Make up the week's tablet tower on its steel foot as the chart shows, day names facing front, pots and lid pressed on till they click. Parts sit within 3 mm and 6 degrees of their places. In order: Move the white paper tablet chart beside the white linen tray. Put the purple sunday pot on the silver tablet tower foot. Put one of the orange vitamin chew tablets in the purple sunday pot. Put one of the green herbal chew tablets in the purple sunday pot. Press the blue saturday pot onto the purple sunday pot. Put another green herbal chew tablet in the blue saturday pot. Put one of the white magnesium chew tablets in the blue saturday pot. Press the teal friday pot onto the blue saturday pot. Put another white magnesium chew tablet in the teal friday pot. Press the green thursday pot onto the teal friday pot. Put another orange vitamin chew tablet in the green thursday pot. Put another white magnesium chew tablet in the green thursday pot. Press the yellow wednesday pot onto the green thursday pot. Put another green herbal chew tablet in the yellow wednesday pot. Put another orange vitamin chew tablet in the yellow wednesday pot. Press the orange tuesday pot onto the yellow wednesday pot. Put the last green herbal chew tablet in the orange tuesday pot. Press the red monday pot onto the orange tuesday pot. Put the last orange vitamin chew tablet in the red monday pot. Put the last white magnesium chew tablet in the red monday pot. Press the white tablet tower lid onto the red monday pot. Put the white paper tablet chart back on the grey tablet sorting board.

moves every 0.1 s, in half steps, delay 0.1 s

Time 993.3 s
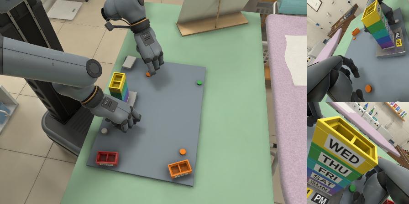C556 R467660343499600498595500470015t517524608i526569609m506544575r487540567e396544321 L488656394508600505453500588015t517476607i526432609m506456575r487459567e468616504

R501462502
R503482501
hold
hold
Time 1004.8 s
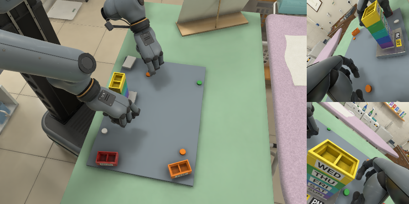C556 R467653343499600500595501470015t517524608i526568609m506544575r487540567e392539321 L488656394508600505453500588015t517476607i526432609m506456575r487459567e468616504

R501548502490500503500
R500552500489500502500e531534505
R500544500491500501500e526528505
R498530501e515524503
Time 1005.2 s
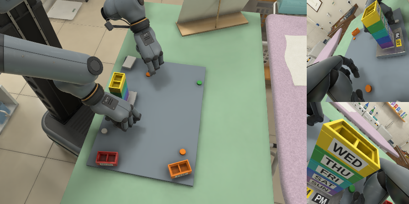C556 R467662343498600493596500470015t517524608i526568609m506544575r487540567e397545321 L488656394508600505453500588015t517476607i526432609m506456575r487459567e468616504

R498518501e507518500
R500514500e502512499
R500510500498500501500
hold
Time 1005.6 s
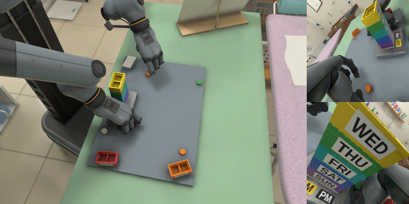C556 R467666343498600491595499470014t517524607i526568609m506544575r487540567e400549322 L488656394508600505453500588015t517476607i526432609m506456575r487459567e468616504

hold
Ri500501501
R497506499
R497492499506500499500
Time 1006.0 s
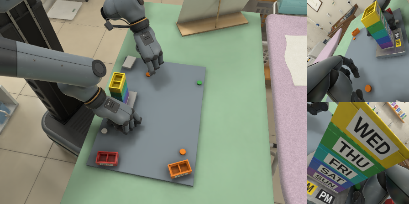C556 R467666343498600490595499470014t517525607i526567608m506544575r487540567e400549322 L488656394508600505453500588015t517476607i526432609m506456575r487459567e468616504

R499474498512500497500
R501450497512500497500
R497438499511500498500
R498446501508500498500
